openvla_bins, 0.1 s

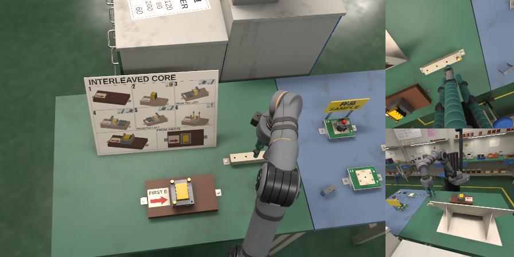R 232 77 1300, -5 46 89, 90 -37 24, 32. Base. Camera 2088, 5 -45 -89

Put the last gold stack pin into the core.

135 126 133 127 128 131 64 128 128 128
